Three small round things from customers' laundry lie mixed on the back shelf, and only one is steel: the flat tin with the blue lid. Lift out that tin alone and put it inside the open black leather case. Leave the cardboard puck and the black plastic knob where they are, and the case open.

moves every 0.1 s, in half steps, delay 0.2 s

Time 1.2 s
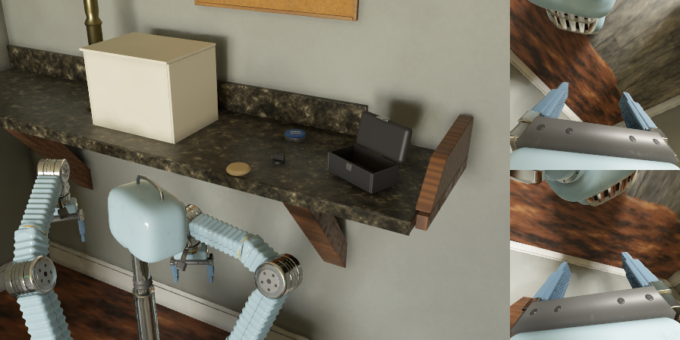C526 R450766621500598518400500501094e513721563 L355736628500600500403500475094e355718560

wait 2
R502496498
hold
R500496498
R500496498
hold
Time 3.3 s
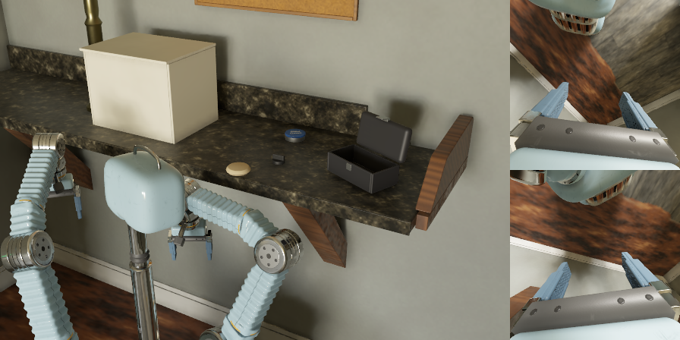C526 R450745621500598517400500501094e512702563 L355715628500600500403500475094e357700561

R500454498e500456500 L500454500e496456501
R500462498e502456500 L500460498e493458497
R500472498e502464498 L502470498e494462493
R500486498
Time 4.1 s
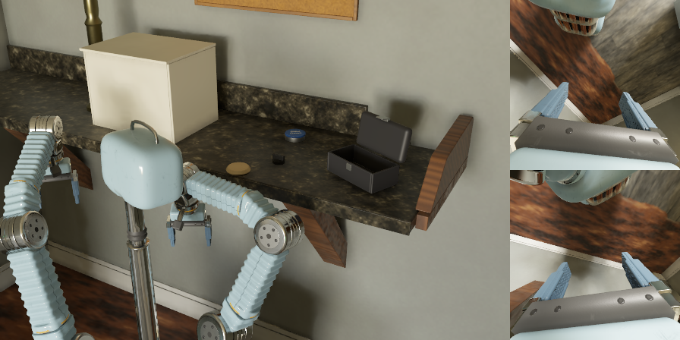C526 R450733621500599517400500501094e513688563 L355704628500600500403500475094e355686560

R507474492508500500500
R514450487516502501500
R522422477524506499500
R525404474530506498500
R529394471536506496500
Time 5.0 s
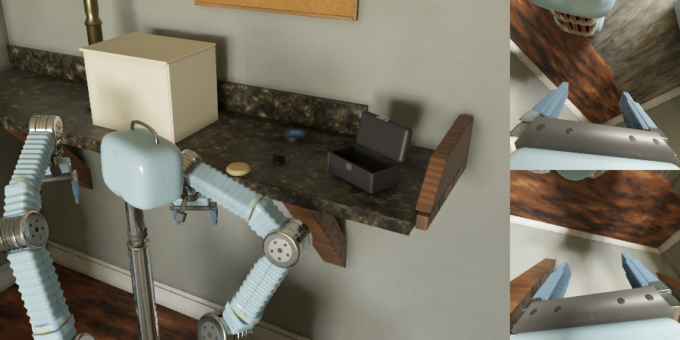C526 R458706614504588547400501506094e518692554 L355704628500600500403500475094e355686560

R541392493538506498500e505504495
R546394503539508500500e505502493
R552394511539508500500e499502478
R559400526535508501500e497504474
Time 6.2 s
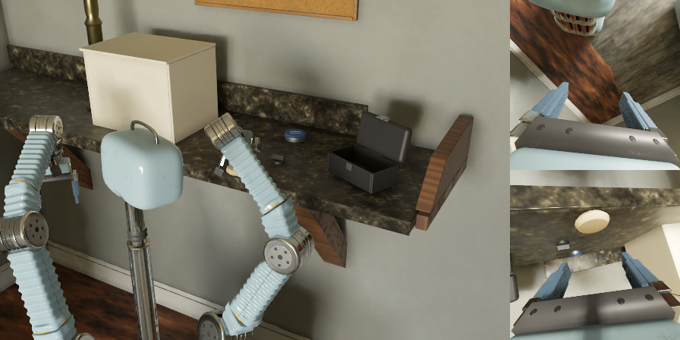C526 R490658631515550585402494521094e518692551 L355704628500600500403500475094e355686560

R563500593494514501500
R563506593494516499500
R561510595493518497500
R561514593493520497500
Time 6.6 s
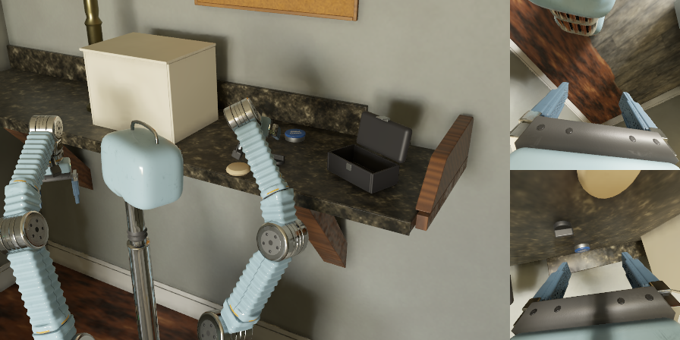C526 R503656650521553582404493529094e514689559 L355704628500600500403500475094e355686560

R559516592495522495500
R553518583498522492500
R548516573502522491500
R538510553507520492500
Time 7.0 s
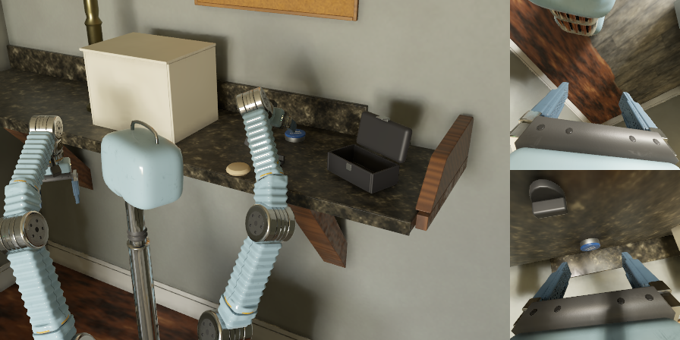C526 R516660668532557576409496541094e506686572 L355704629500600500403500475094e355686560

R526506535507516492500
R514502519505510493500
R508500510
hold
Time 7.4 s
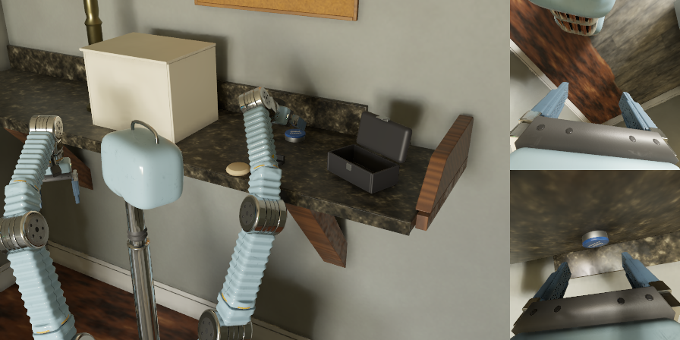C526 R524663681546553572416500554094e502686580 L355703628500600500403500475094e355686560

R500498500502500500500
hold
hold
R501506506500498500500
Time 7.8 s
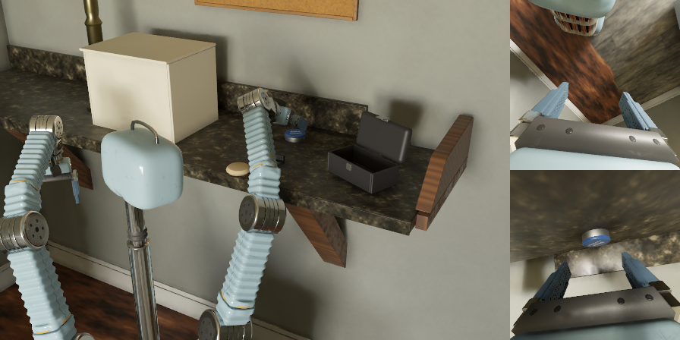C526 R525663682547551572416500555094e503686580 L355703628500600500403500475094e355686560

R506518517498496500500
R513532532498494500500
R515538542498494502500
R516534537
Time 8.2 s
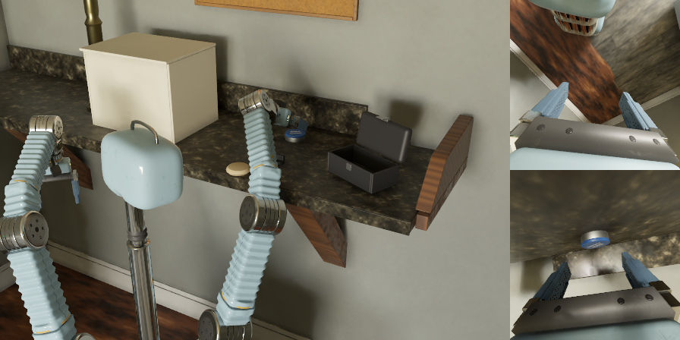C526 R526666684546552572415500553094e503686580 L355703628500600500403500475094e355686560

R514522528
R512512516
R506506511500500500493
R506504507
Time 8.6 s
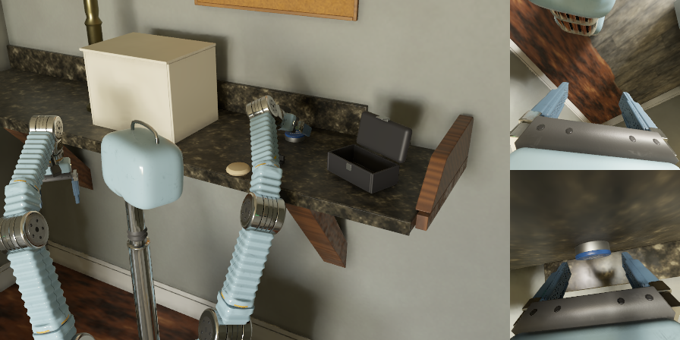C526 R529672692544553573414500552094e503686583 L355703628500600500403500475094e355686560

R503500505
hold
hold
hold
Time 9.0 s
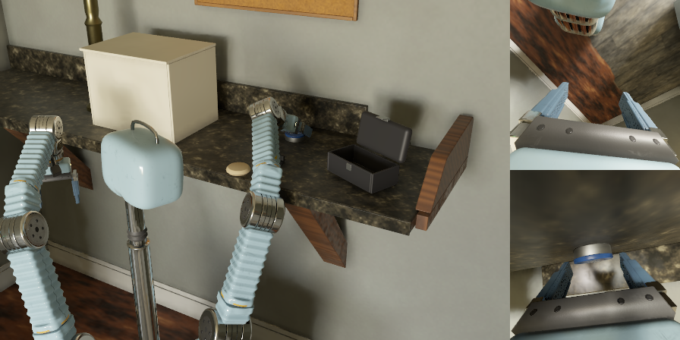C526 R530674694544553573414500552087e502686584 L355703628500600500403500475094e355686560

R500498498500500500492
hold
hold
hold
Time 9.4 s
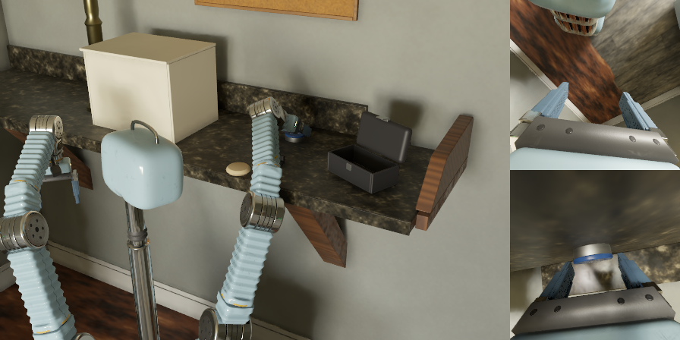C526 R530674694544553573414500552079e502686584 L355703628500600500403500475094e355686560

R500496498502500500471
hold
hold
hold
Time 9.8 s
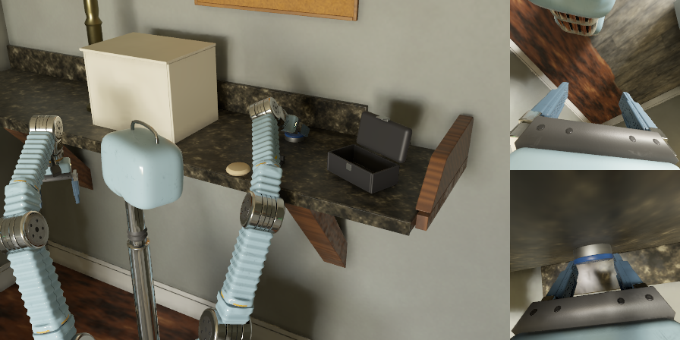C526 R530674694544553573414500552065e502686584 L355703628500600500403500475094e355686560

R499492496
R496484493
R490474484
R483466469
R479462458
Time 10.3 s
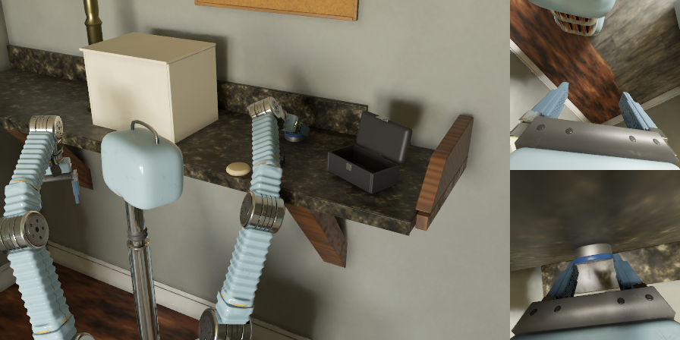C526 R530673693544553573414500552064e502686584 L355703628500600500403500475094e355686560

R476462456
R481472467
R490484482
hold
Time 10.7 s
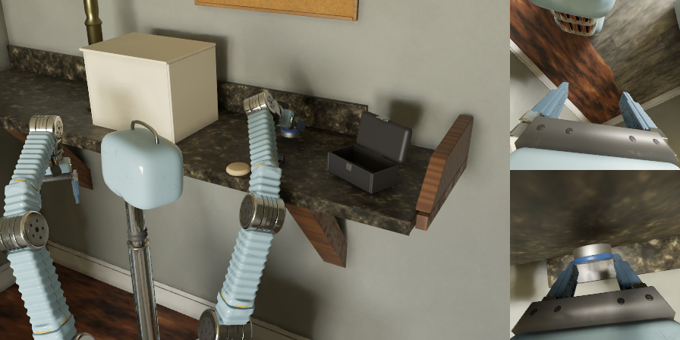C526 R525666686544552573414500552064e502686581 L355703628500600500403500475094e355686560

hold
hold
R511490477498506500500
R527482453496514501500
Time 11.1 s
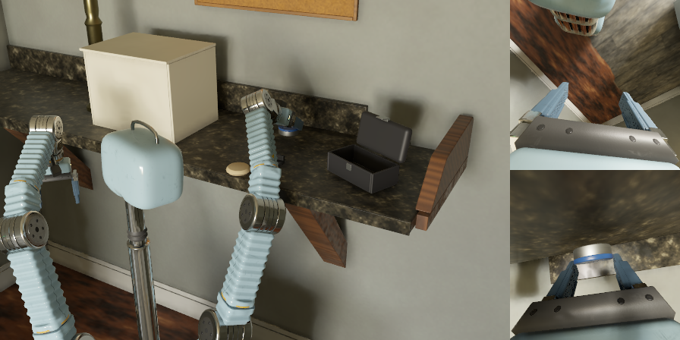C526 R525665684544553573414500552064e502686581 L355703628500600500403500475094e355686560

R542474428496522499500
R553470413496530499500
R561468403496534499500
R565470402496534499500
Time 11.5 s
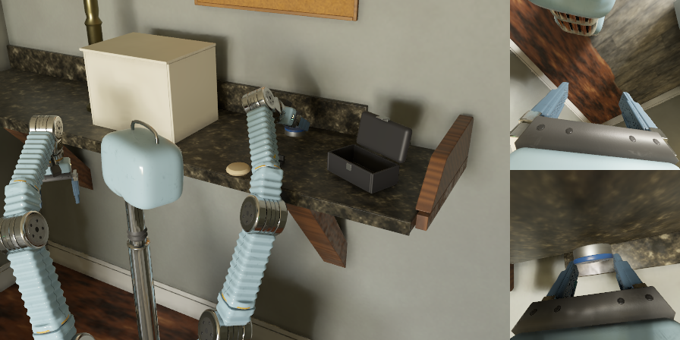C526 R532661672553554565422501563064e504686578 L355703628500600500403500475094e355686560

R567472404496534499500
R570472405496536499500
R574476408496538499500
R579480410495538497500
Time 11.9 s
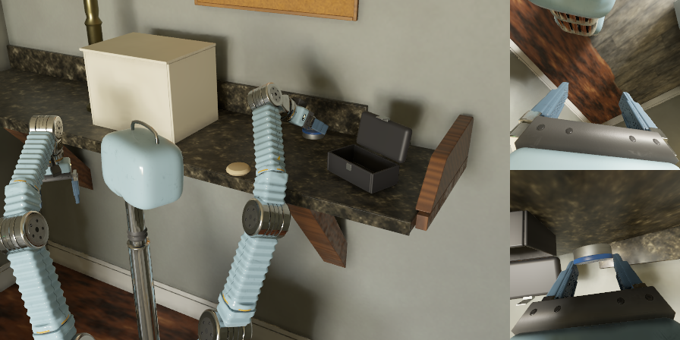C526 R546656653567556549439504579064e505686575 L355703628500600500403500475094e355686560

R583488411493538497500
R582496415494538499500
R573504429492534502500
R562508446492530502500
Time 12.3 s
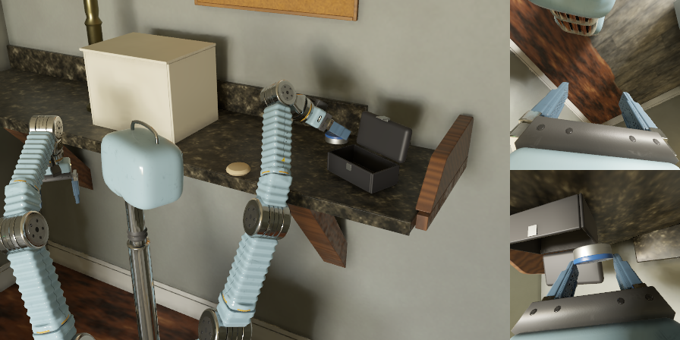C526 R560653637576557531458507591064e505686575 L355703628500600500403500475094e355686560

R547508461493522504500
R533508472495516503500
R519504482496510501500
R508500490
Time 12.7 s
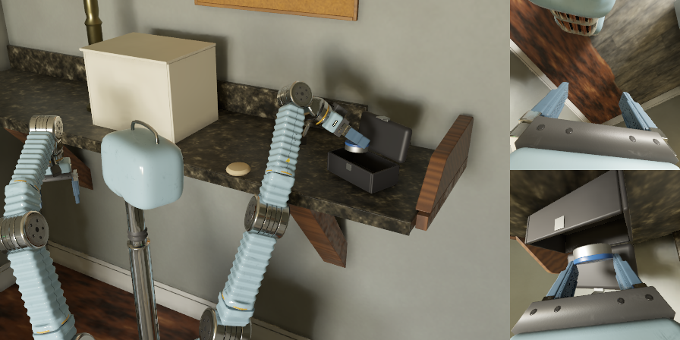C526 R571656627579560514475511596064e505686578 L355703629500600500403500475094e355686560

R501498496
hold
R500496498500500502500
R500496498
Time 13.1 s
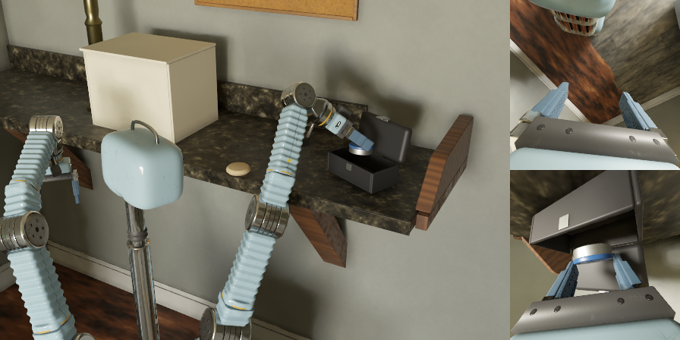C526 R573657626580560510479512597064e505686579 L355703628500600500403500475094e355686560

hold
hold
hold
hold
R497496497
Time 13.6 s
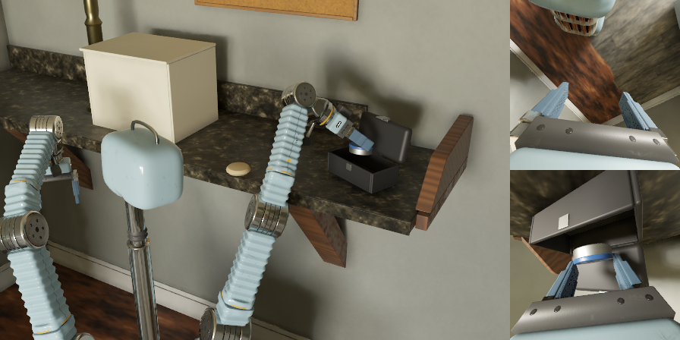C526 R573656626579561510478512597064e505686580 L355703628500600500403500475094e355686560

hold
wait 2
R504502489502498498500
R506512482503494497500
R507532484503494497500e537506414
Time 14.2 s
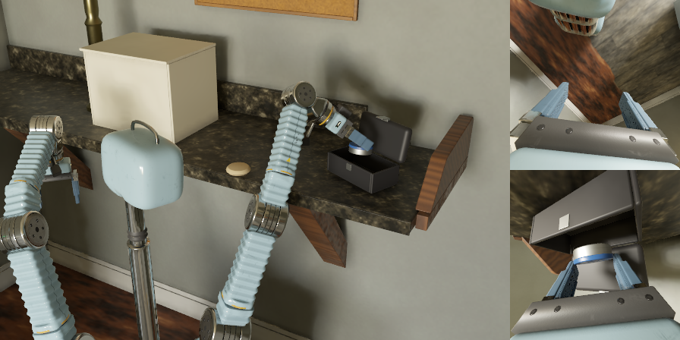C526 R573656626579561510478512597064e505686580 L355703628500600500403500475094e355686560

R505550495
R506552501
R503542497
R502528498
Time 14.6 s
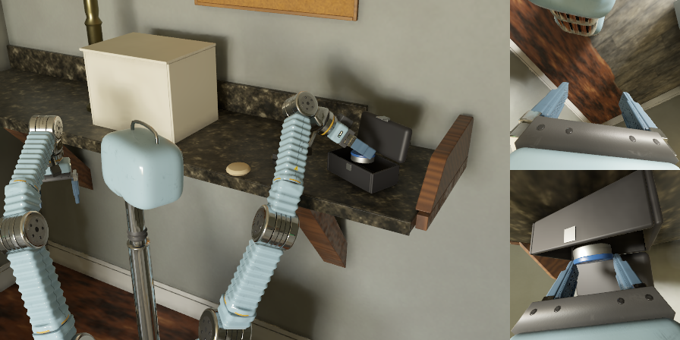C526 R574663624580558513476511597064e511687565 L355703628500600500403500475094e355686560

R502518498
R502512498
R500506498
hold
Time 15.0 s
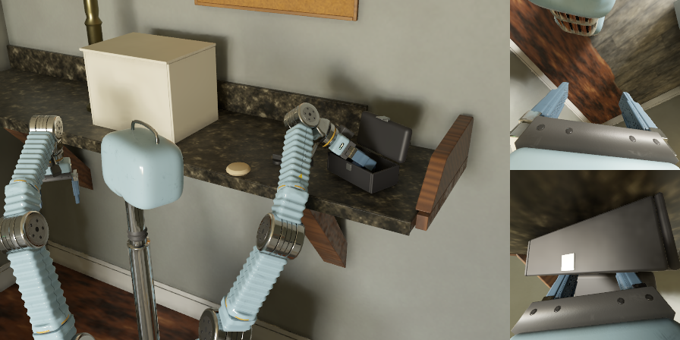C526 R575670624580559513476511597064e513689558 L355703628500600500403500475094e355686560

R500498498
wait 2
R499498496500500500510
R499498496500500500504
hold
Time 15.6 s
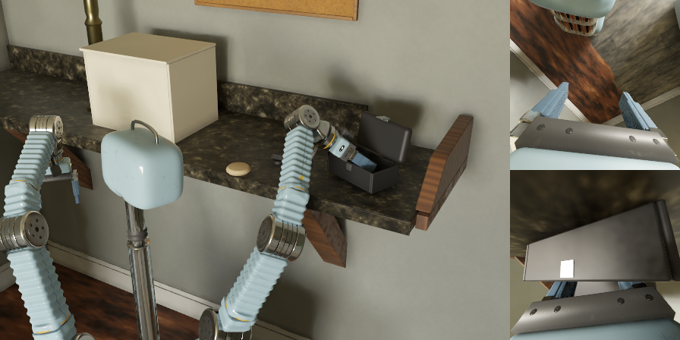C526 R575672624580559513476511596064e513689557 L355703628500600500403500475094e355686560

hold
R498490498502500500500
R495480497
R495466497
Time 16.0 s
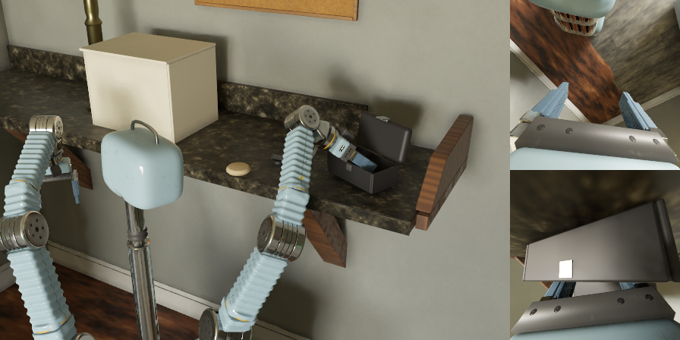C526 R575672624580559513476511596068e513689558 L355703628500600500403500475094e355686560

R493452497
R482438494500498500525
R466428487
R448432478
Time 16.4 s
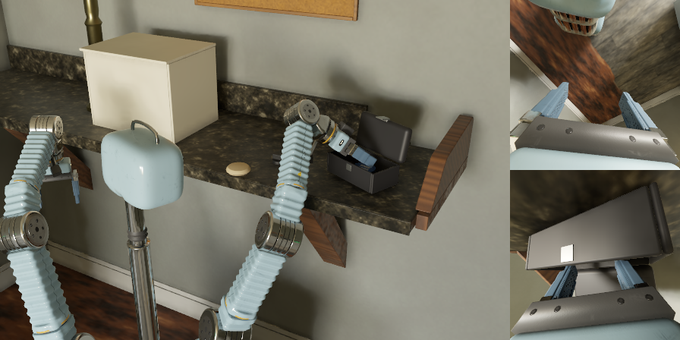C526 R574665624579559514476510596068e511687564 L355703629500600500403500475094e355686560

R433446471
R432462470
R445474473
R457482479500502500500
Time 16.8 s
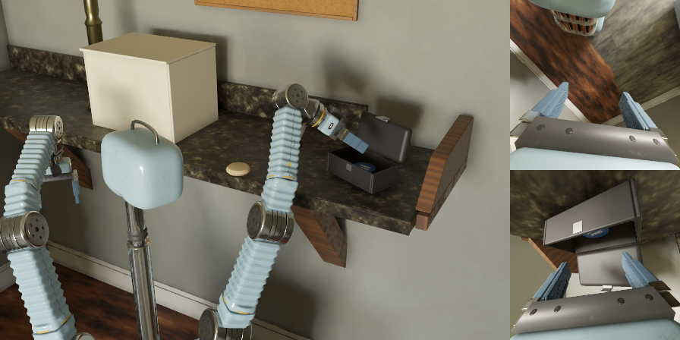C526 R563653620579559515474510596093e506686570 L355703629500600500403500475094e355686560

R461486482e482494494
R459486482e470490486
R457486479500500500500e464488483
R457488483e466490485
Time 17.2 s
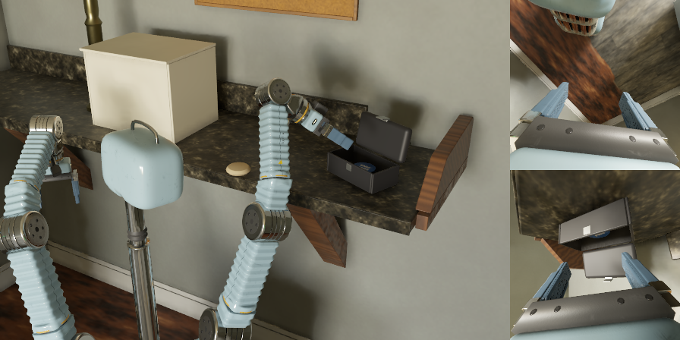C526 R555650616579559515475510596093e504685570 L355703629500600500403500475094e355686560

R475492489e480494492
hold
hold
R499498496
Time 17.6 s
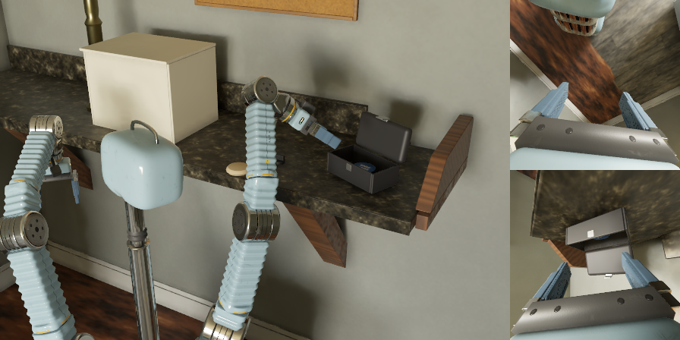C526 R547648614579559515475510596093e498683567 L355703628500600500403500475094e355686560

hold
hold
hold
hold
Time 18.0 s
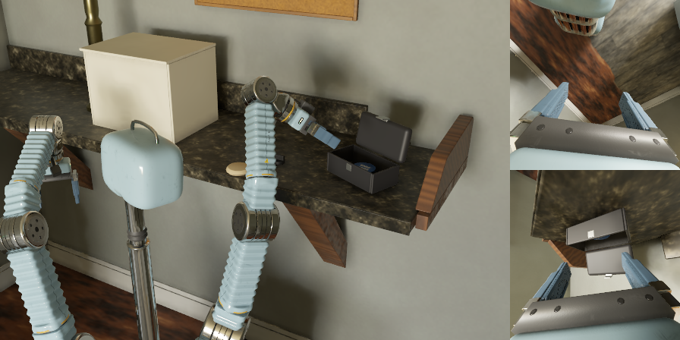C526 R547648613579559515475510596093e498683567 L355703628500600500403500475094e355686560

hold
hold
hold
hold
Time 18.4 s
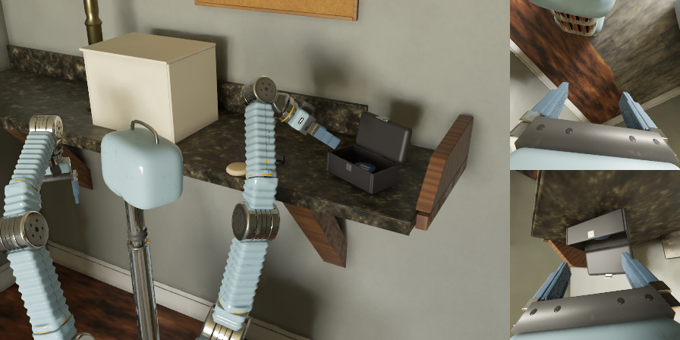C526 R547648613579559515475510596093e498683567 L355703628500600500403500475094e355686560

hold
hold
hold
hold
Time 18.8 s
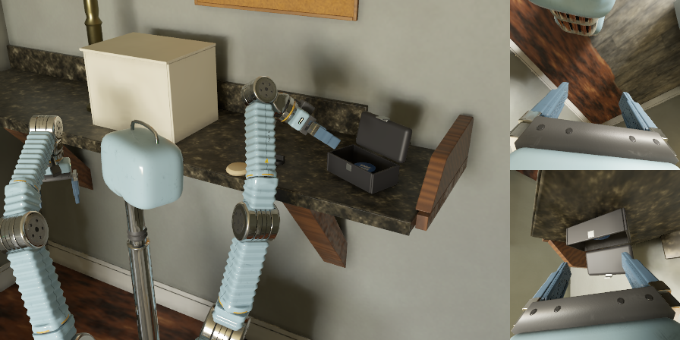C526 R547648613579559515475510596093e498683567 L355703628500600500403500475094e355686560

done
